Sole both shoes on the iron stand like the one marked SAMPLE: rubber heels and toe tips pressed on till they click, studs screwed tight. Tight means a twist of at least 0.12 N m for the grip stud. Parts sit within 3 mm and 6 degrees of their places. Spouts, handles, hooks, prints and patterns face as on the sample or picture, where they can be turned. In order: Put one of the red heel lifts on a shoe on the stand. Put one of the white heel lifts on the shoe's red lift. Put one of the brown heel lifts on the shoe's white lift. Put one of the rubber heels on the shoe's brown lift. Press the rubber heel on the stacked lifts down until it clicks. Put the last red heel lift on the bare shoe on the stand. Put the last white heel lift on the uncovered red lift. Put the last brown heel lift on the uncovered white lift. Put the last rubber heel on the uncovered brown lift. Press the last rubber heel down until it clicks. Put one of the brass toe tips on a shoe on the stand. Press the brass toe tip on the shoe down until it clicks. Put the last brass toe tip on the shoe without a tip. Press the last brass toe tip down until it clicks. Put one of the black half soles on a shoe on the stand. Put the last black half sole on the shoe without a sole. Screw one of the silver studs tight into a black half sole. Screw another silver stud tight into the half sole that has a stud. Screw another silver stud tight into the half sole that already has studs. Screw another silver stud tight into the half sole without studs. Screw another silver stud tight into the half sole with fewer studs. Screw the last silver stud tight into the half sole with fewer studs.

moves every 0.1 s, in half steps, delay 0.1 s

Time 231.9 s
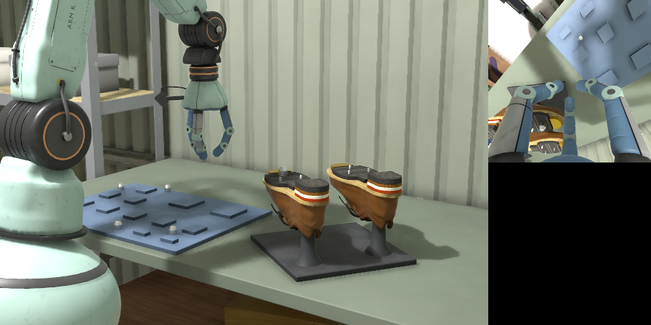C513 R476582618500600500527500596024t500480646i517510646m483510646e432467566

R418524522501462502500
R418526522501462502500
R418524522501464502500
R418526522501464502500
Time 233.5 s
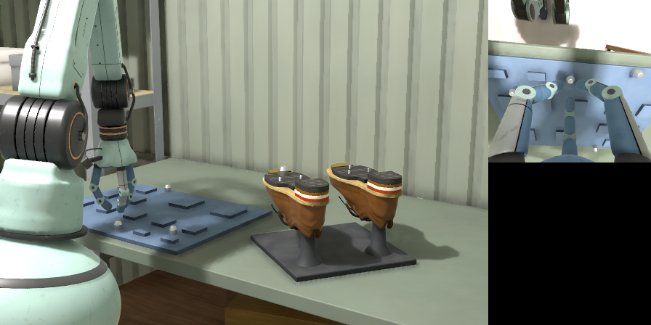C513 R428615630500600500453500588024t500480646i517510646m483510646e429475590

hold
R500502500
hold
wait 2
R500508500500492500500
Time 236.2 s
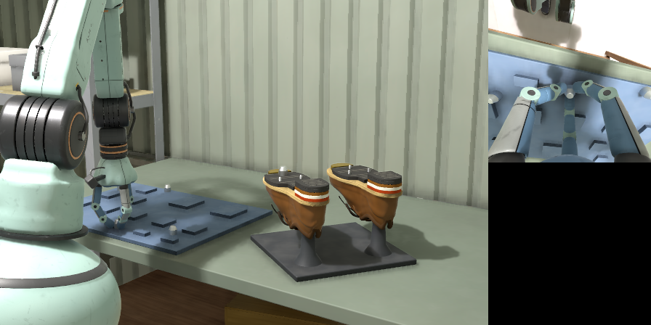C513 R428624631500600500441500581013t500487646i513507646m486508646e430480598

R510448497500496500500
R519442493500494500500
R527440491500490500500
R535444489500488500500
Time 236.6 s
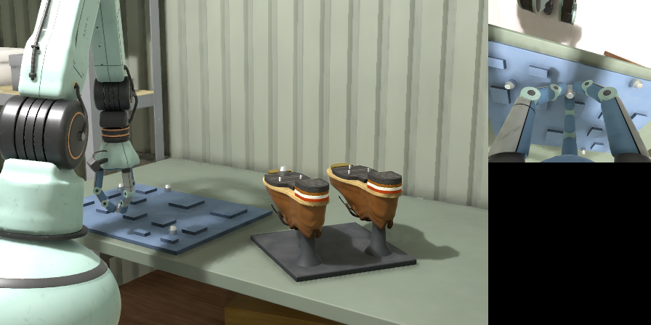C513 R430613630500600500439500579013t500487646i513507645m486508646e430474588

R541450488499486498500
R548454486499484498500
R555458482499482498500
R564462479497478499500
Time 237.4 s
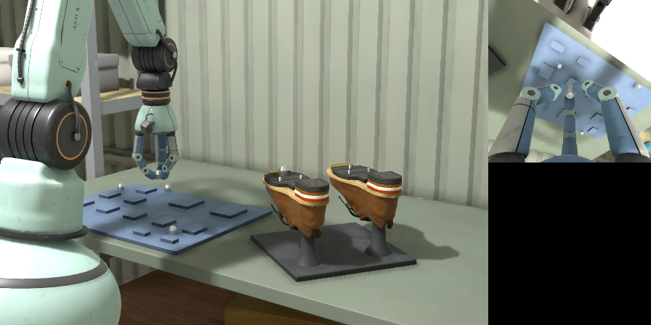C513 R455593622499600500418499558013t500487646i513507646m486508646e430467569

R593462469499464498500
R592464472499464498500
R592464472498464497500
R592468472499466498500
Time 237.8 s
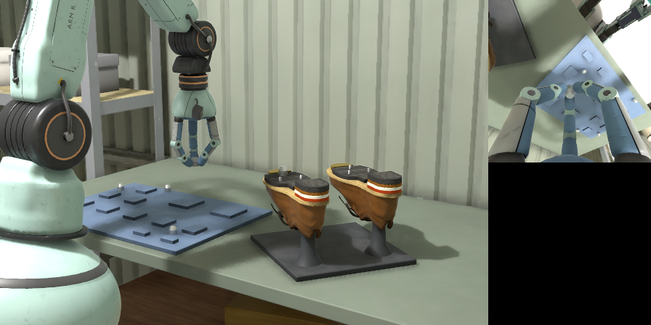C513 R475585616498600501406498534013t500487646i513507646m486508646e432467566

R596470470499466498500
R595474468499468498500
R596478470499468498500
R594486471499472498500
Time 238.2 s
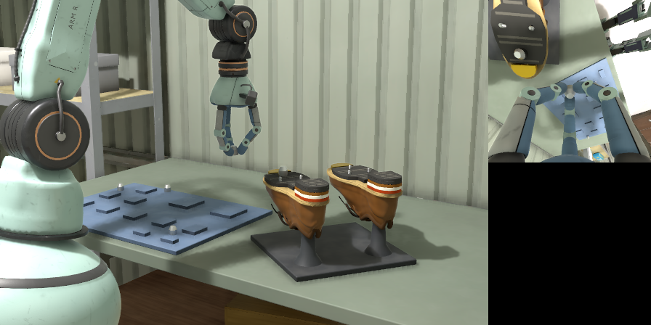C513 R496578609499600501400499509013t500487646i513507646m486508646e437468567

R590494471499476498500
R588502472499480498500
R583508475499482498500
R562516480
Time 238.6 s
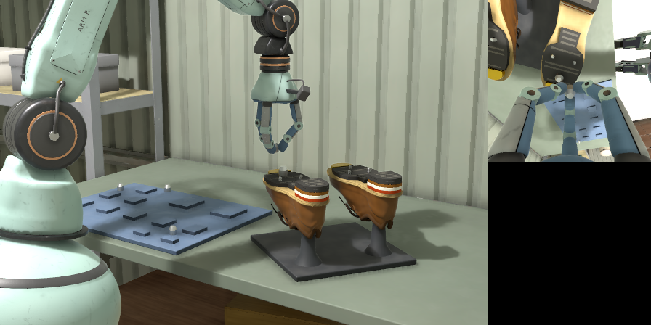C513 R516576603499600501401499490013t500487646i513507646m486508646e448472570

R543520487499496498500
R523518491
R508514498
R502508499
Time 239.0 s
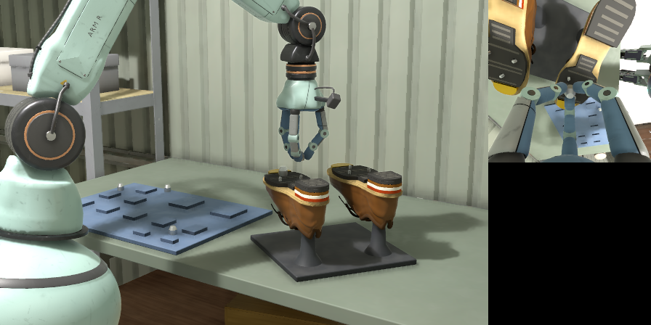C513 R527580599499600500401499484013t500487646i513507646m486508646e456476571

R500502500
hold
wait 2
R501512502500498500500
R503524501500496500500
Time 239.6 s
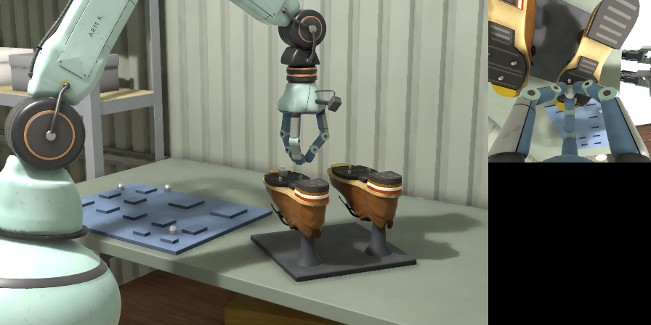C513 R527581599499600500401499485013t500487646i513507646m486508646e457476572

R503524501500496500500
R502516499
R500510500502498499500
R500508500
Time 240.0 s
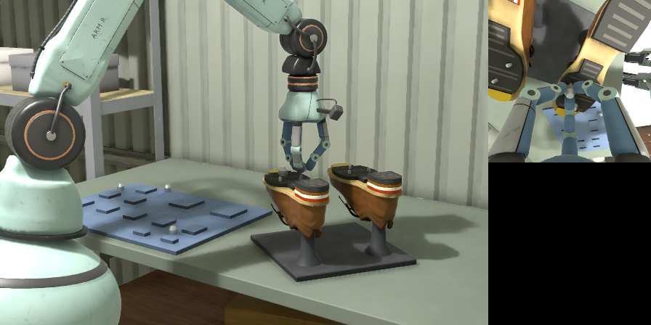C513 R527585599499600500402499482013t500487646i513507646m486508646e459478572

R499508498
R500508500
R500508500
R500506500t500506497i490496495m511494494
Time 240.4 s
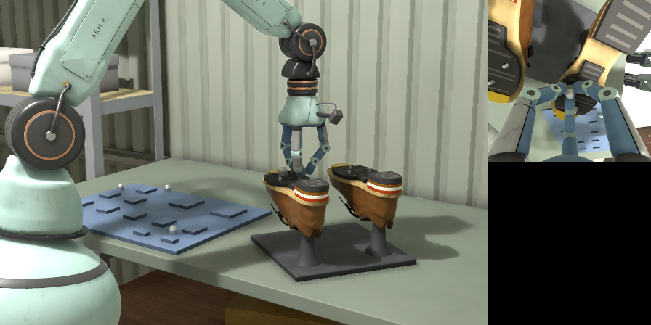C513 R527587599500600501402500482013t500487646i513507646m486508646e459478573

hold
hold
R500500500500530500500
R500500500500562500500
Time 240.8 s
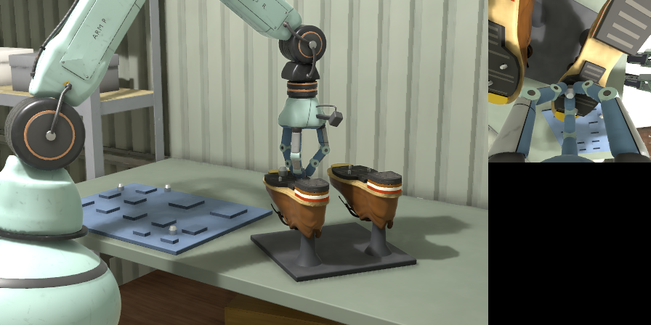C513 R527588599500600501402500482013t500487646i513507646m487508646e460478573

R500500500500586500500
R500500500500600500500
R500500500500608500500
R500500500500608500500
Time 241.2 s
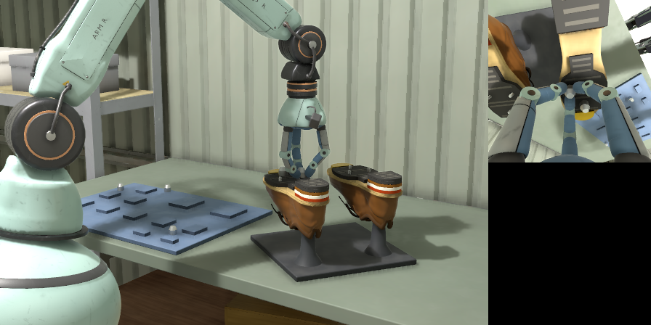C513 R527588599500600500409500541013t500487646i513507646m487508646e460478573

R500500500500608500500
R501500502500610500500
R501500502500610500500
R501500502502608499500
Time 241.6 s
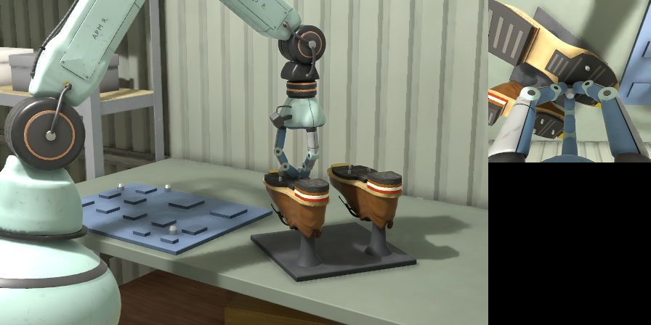C513 R527588599499600500469500595013t500487646i513507646m487508646e460478573

R502500499502608499500
R502500499500608500500
R501500502500608500500
R501500502500608500500
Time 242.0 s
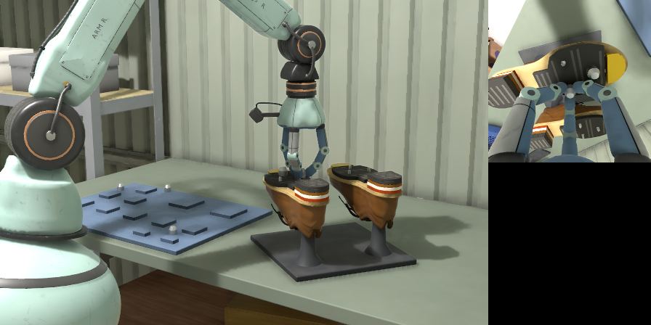C513 R527588599499600500550500587013t500486646i513507646m487508646e459478573

R502500499502608499500
R502500499502608499500
R500500500500608500500
R500500500500608500500
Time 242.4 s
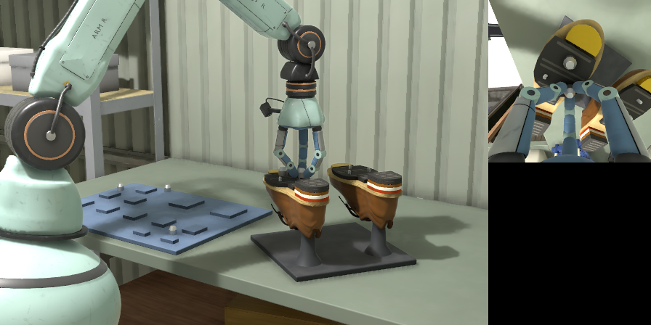C513 R527588599500600500597500522013t500486646i513507646m487507646e459478573

R500500500500608500500
R500500500500608500500
R500500500500608500500
R500500500502608499500
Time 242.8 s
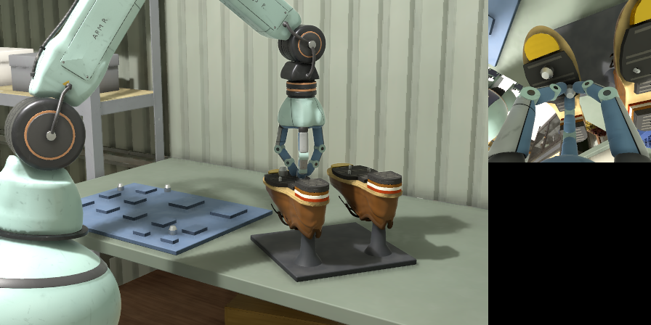C513 R527588600499600500582501443013t500486646i513507646m487508646e459478573

R500500500502610499500
R500500500500608500500i490495495m510496495
R500500500500608500500
R500500500500608500500
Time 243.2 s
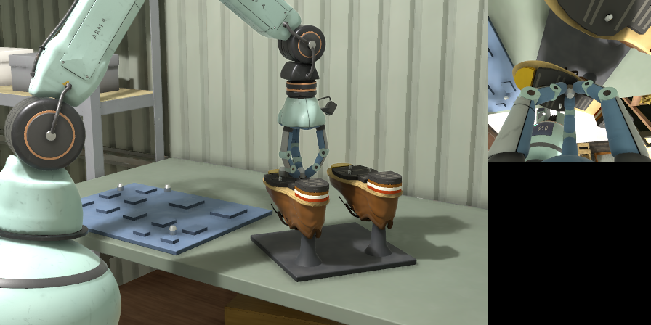C513 R527588600499600500513501401013t500486646i513507646m487508646e459478573

R500500500500608500500
R500500500500604500500
R500500500500592500500
R500500500500572500500
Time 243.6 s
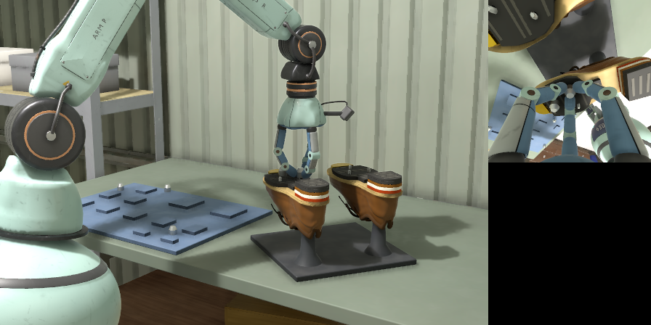C513 R527588600499600500437500422013t500486646i513507646m487508646e460478573

R500500500500542500500
R500500500500514500500
hold
hold
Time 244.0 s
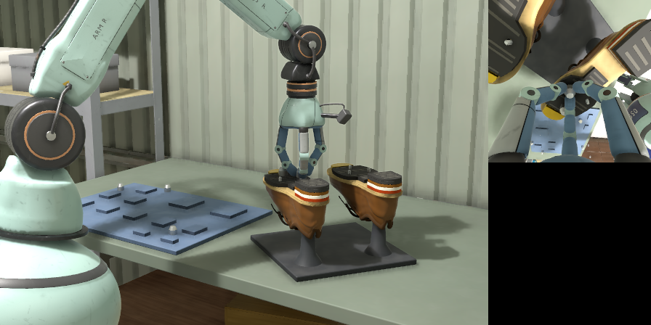C513 R527588599499600500414500449013t500486646i513507646m487508646e460478573

R501500502500494500500t500503499i494498498m505497498
R501500502500488500500t500501500i499500500m501500500
R498498501500472500500t500498500i502501500m498501500
R498498501500450500500t500497500i503501500m497502500
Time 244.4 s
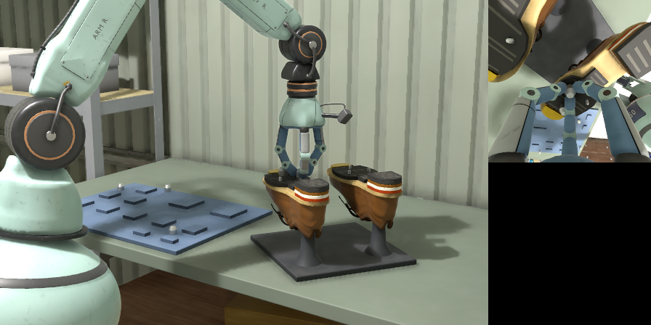C513 R527588600499600500416500445014t500486646i514507646m486508646e460478573

R498498501500424500500i502501499
R500498500500402500500m499500500
R500498500500394500500t500499500
R500498500500392500500t500498500i501501500
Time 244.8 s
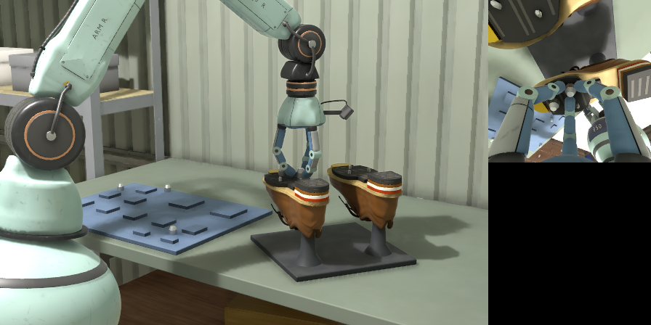C513 R527588600499600500458500409020t500483646i516508646m484510646e459478573

R500498500500392500500i501501501m499500500
R500498500500390500500t500498500
R500498500500390500500
R499500498500392500500
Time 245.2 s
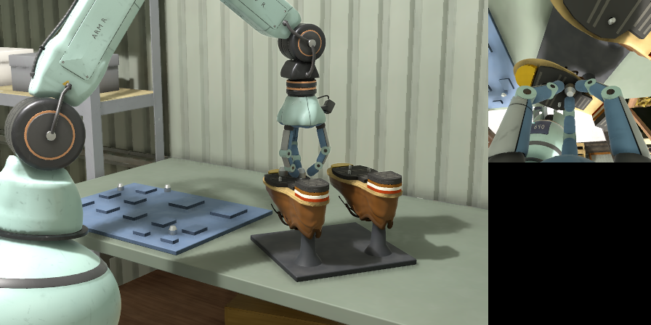C513 R527587600500600500539501408022t500481646i517509646m484509646e459478573

R499500498500392500500
R500500500500392500500
R500500500498392501500
R500500500498390501500
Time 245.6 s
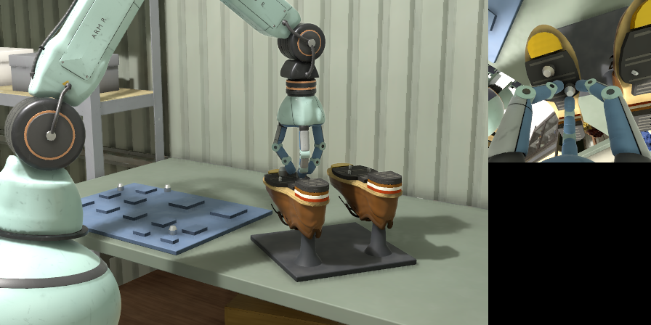C513 R527587600500600501594501466023t500480646i517509647m483509646e459478573

R500500500500390500500
R500500500500392500500
R500500500500394500500
R500500500500392500500
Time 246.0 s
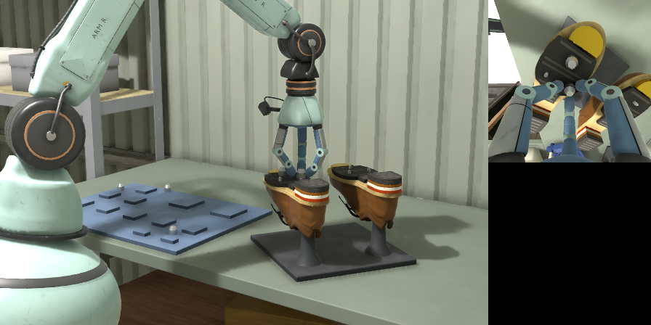C513 R527587599499600500588500547023t500480646i517509647m483509646e459478573

R502500499500390500500
R502500499500392500500
R500500500500392500500
R500500500498392501500
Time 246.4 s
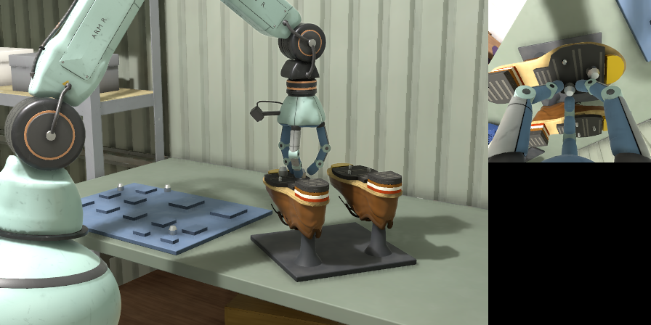C513 R527587599499600501525499597023t500480646i517509647m483509646e459478573

R500502500497392499500
R500502500500390500500
R500500500500392500500
R500500500500392500500
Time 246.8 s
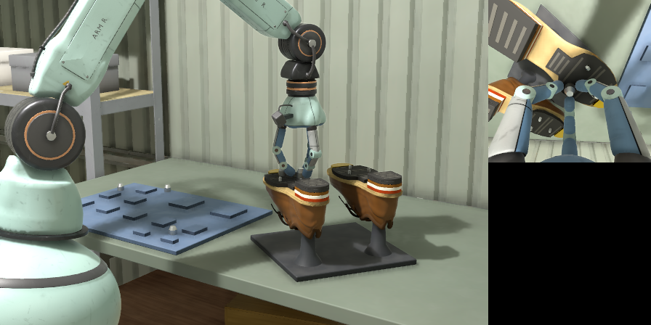C513 R527588599499600500445499584023t500480646i517509647m483509646e459478573

R500502500500392500500
R501502502500394500500
R501502502500408500500
R500502500500426500500
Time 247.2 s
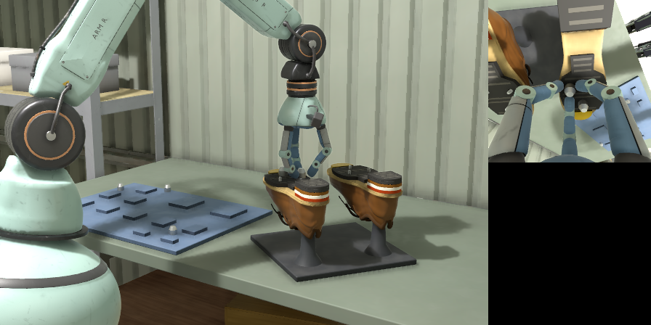C513 R527588600499600500401499517023t500480646i517509647m483509646e459478573

R500500500500458500500
hold
R500500500
hold
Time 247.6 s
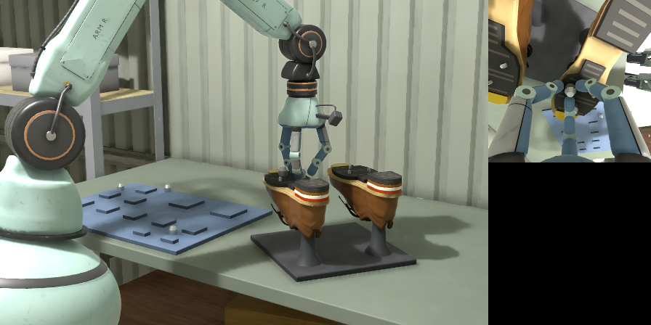C513 R527588600499600500402499482023t500480646i517509647m483509646e460478573

Rt500504500i496498500m503498500
R500500500500504500500
R500500500500510500500i495498500m504498501
R500500500500512500500t500504501i495498500m504498501
R500500500500514500500t500504500i500500499m504498500
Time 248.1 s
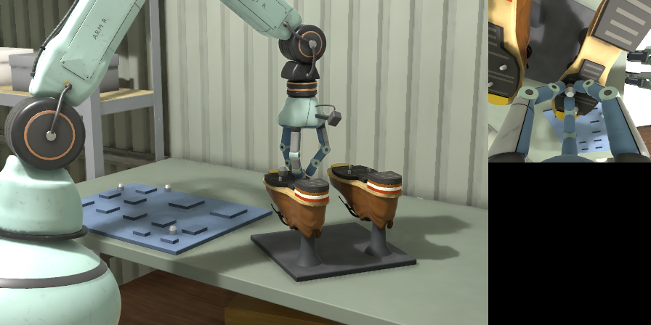C513 R527588600499600500401499485017t500484646i515508647m486508646e460478573

R500500500500528500500t500501500i497499499m502499499
R500502500500548500500t500505497i491495495m508495495
R500502500500576500500t500508495i485492492m512493492
R500500500500598500500i486493493m512493493
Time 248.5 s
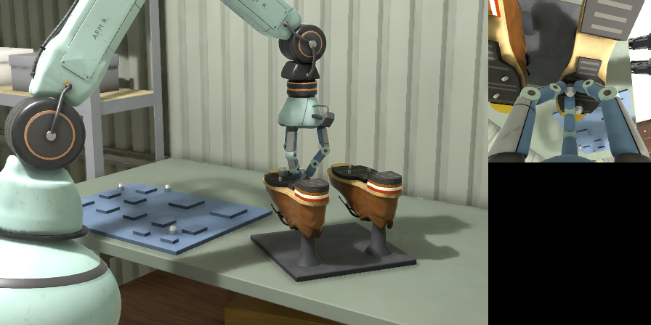C513 R527588600499600500400499508015t500485647i514508647m487508647e460478573

R500500500500604500500t500509495i485492492m513493493
R499500498500606500500t500510495i484492491m514493492
R499498498500608500500t500511494i483491490m516492491
R500498500500608500500
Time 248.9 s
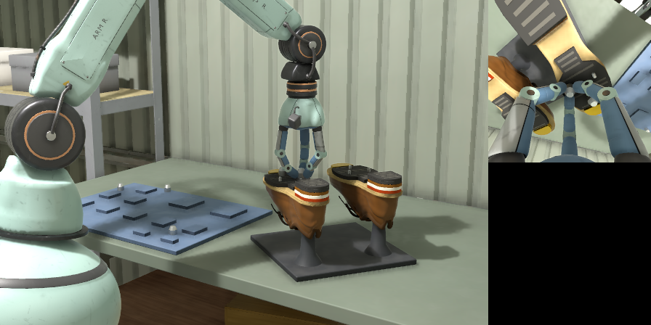C513 R527588599499600500435499576012t500486646i513507646m488506646e460478573

R500498500500610500500
R498498501500608500500
R498498501500608500500
R498498501502608499500
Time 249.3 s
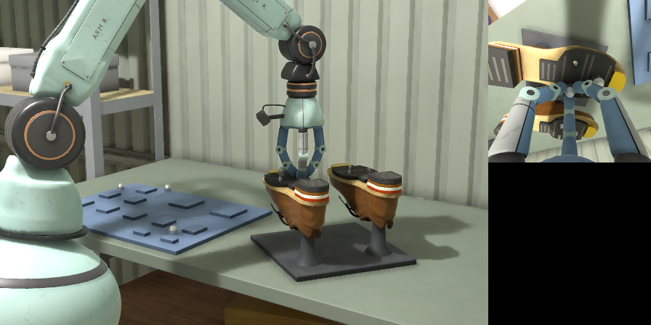C513 R527588599499600500511500599012t500486646i513507646m488506646e460478573

R498498501502608499500
R498498501500608500500
R498500501500610500500
R500500500500610500500
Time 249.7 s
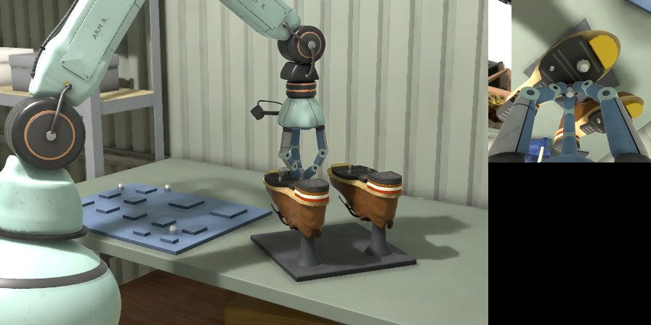C513 R527588599500600500581500559012t500486646i512507646m487506646e459478573

R501498502500610500500
R499498503500606500500
R499498503502608499500
R501498502502608499500
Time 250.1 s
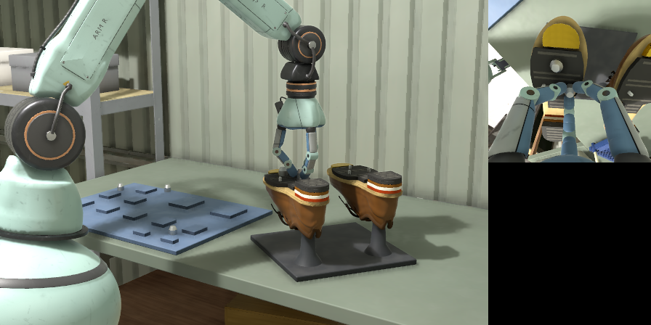C513 R527588599499600500598501480012t500486645i512507646m487506646e459478573

R501498502500608500500
R501500502500608500500
R501500502502608499500
R500498500502608499500
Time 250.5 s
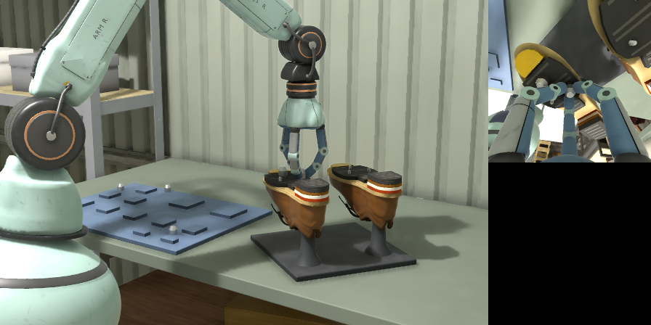C513 R527588600499600500552501415012t500486645i512507646m487506646e460478573

R500498500500606500500i485490490m517493490
R501500502500608500500
R501500502500610500500
R502498499500606500500
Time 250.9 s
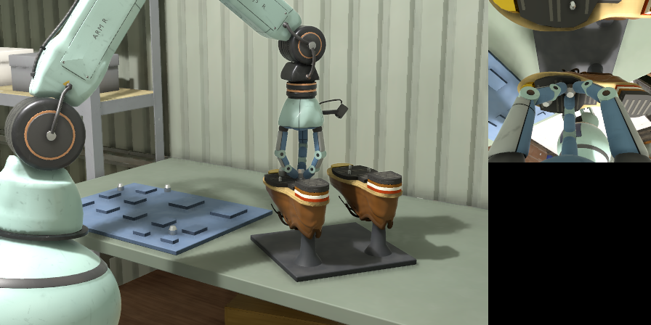C513 R527588600499600501473500404012t500486645i513507646m488507646e460478573

R502498499500592500500
R502498499500574500500
R500498500500542500500
hold
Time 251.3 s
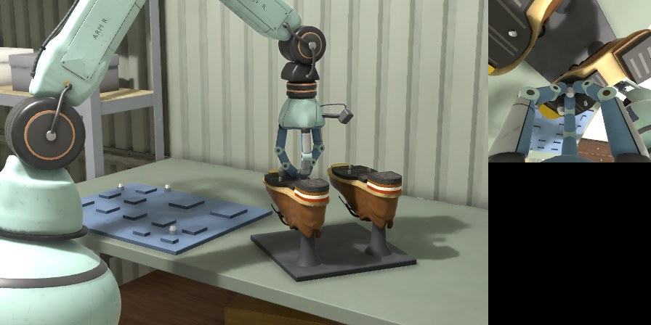C513 R527588600499600501417500444012t500486645i513507646m488507646e460478573

Rt500509496i485492492m513494493
Rt500507497i488493493m511495494
hold
Ri487493494
hold
R502498499
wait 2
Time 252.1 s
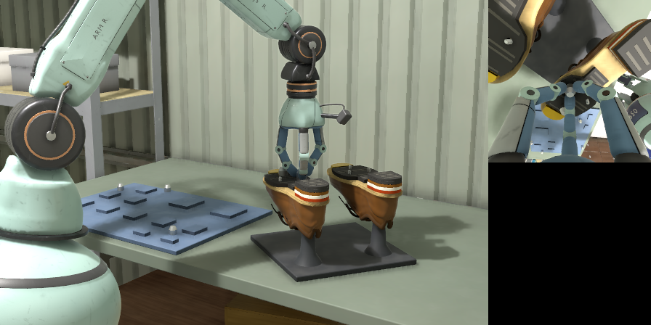C513 R527588600499600501414500448013t500486646i513507647m488507646e460478573

R500498500500496500500t500506497i490494494m509495495
R500498500500488500500t500502499i496498498m503498498
R500496500500472500500t500499500i501500500m499501500
R500496500500452500500t500497500i503501500m498502500
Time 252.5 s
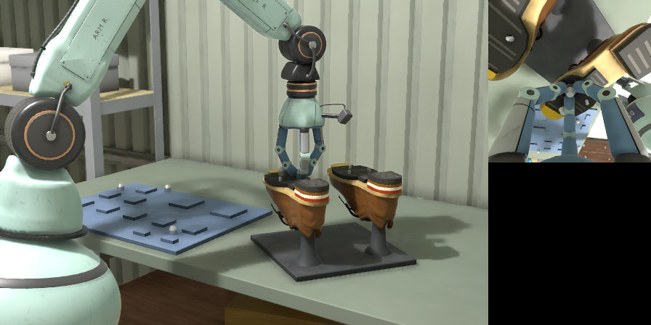C513 R527588600499600501418500442014t500485646i513508647m487507646e460478573

R500498500500424500500t500496500i503501500m498502500
R500498500500402500500t500497500
R500498500500392500500t500499500
R500498500500390500500i502501500m499501500
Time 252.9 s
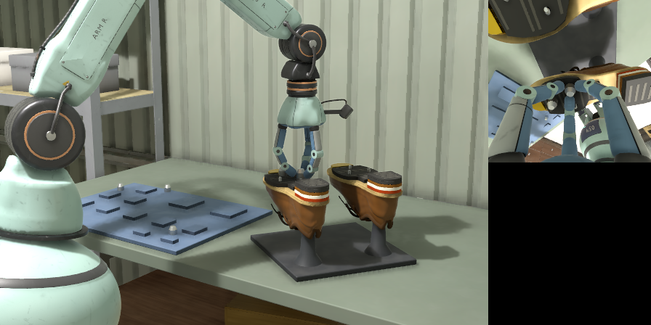C513 R527588600499600500467500406021t500482646i516509647m484509646e459478573

R500498500500390500500t500499501m499501500
R497498499500390500500m499501500
R497500499500390500500i500501499
R500500500500392500500t500499500m499500500
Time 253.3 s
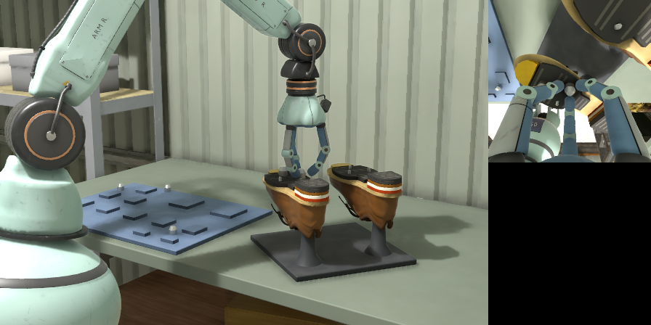C513 R527587600499600500548501412023t500481647i518510647m483510647e459478573

R500500500500392500500
R500500500500390500500
R500500500500390500500
R502500499500390500500
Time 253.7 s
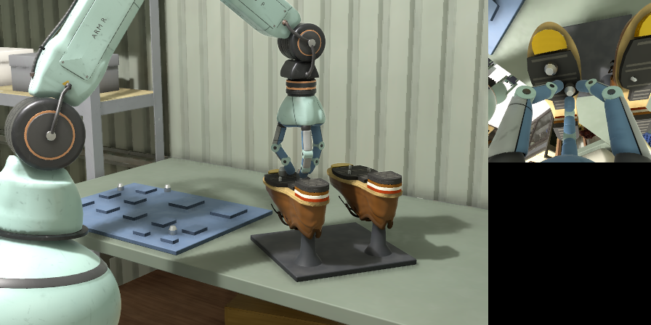C513 R527587600499600501597501475024t500480647i517510646m483510647e459478573

R502500499500390500500
R500500500498392501500
R499500498498390501500
R500500500500392500500
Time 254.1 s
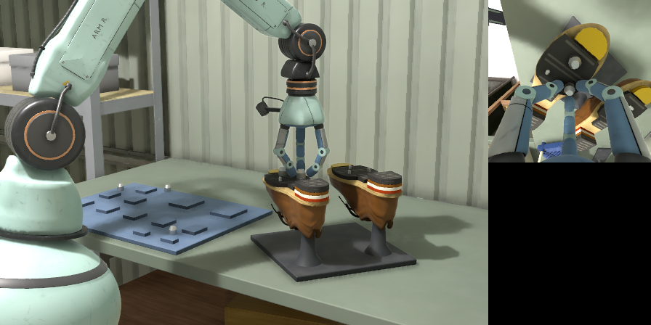C513 R527587599499600500583501556024t500480647i517510646m483510647e459478573

R500500500500392500500
R500500500500390500500
R500500500500392500500
R500500500500392500500
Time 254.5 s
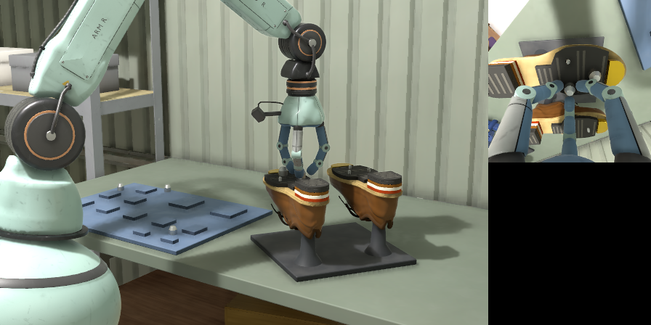C513 R527587599499600500515500599024t500480647i517510646m483510647e459478573

R500502500500390500500
R502502499500392500500
R502502499500392500500
R501500502499392498500
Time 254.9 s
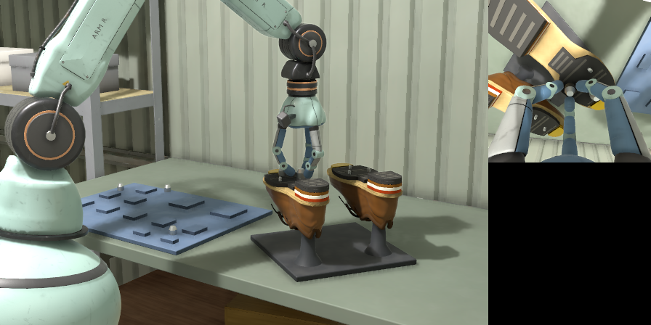C513 R527588599499600501437499578024t500480647i517510646m483510647e459478573

R501500502499390498500
R500502500500392500500
R500502500500408500500
R500502500500426500500
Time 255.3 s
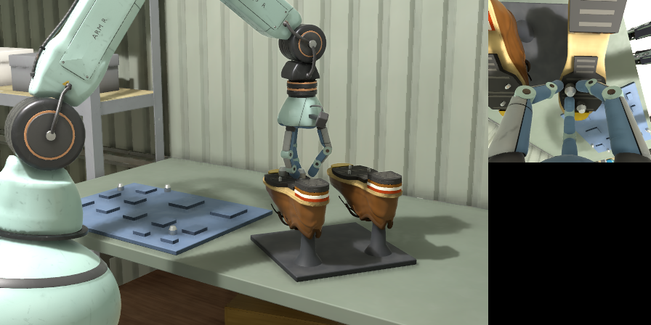C513 R527588599499600500400499508024t500480647i517510646m483510647e459478573

R498500501500458500500
hold
R500500500
R500500500500500500500
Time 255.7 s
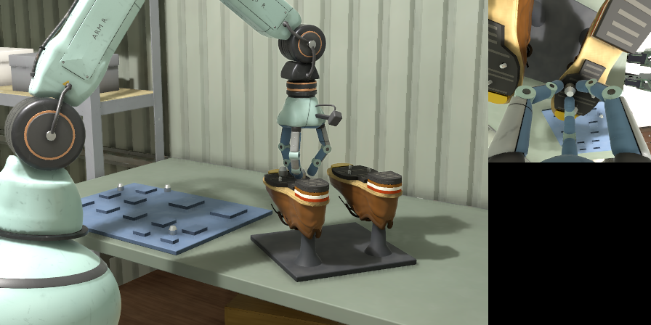C513 R527588600499600500402500482024t500480647i517510646m483510647e459478573

hold
Rt500505500i497498500m504498500
R500500500500504500500
R500500500500510500500t500505500i497498500m504498500
R502500499500512500500t500505500i496498500m505498500
R502500499500514500500t500501500i496498500m501500500
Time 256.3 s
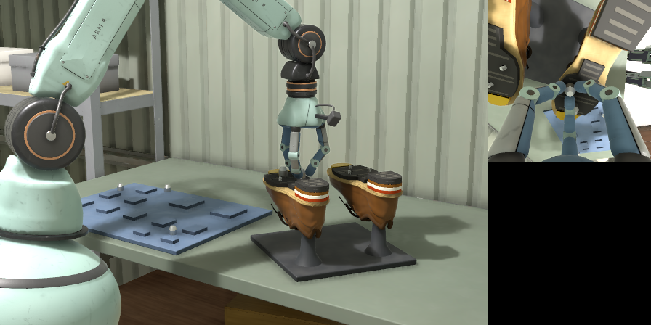C513 R527588600499600500401500486017t500485647i515509646m486508647e459478573

R500502500500528500500t500502499i498499499m503498498
R500502500500548500500t500507496i492495495m509493494
R500502500500576500500t500510495i489494493m513492492
R500500500500598500500m512492493
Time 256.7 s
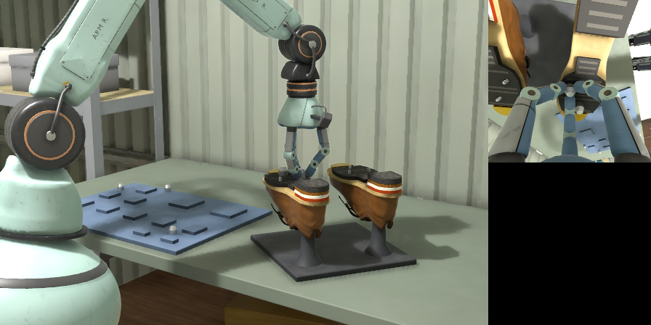C513 R527588600500600500401499515014t500486646i514508646m487508646e459478573

R500500500500608500500t500510495i488494494m513492493
R499500498500608500500t500511495i487493493m514491492
R499500498500608500500t500512494i485492492m515490491
R500500500500608500500
